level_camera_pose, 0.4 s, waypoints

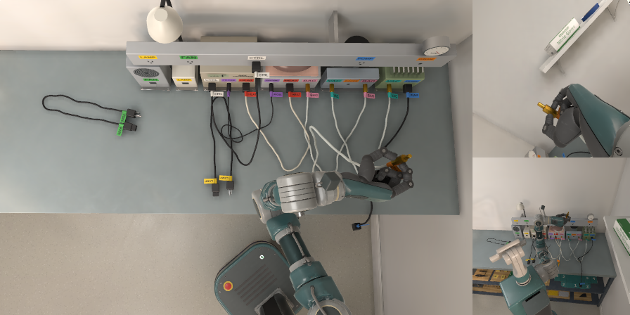R 330 716 98, 68 13 73, 73 0 -68, 3, tips 20 35 106, 18 61 107, 6 46 62, -10 44 55, -22 42 50. Base. Camera 2125, 0 99 13, 100 0 0
R583679275568513573573500432003t500500500i500500500m500500500r500500500l500500500 B500500500

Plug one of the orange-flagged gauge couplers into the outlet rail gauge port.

R593692277566524571573500432000t501507497i501494497l500499501
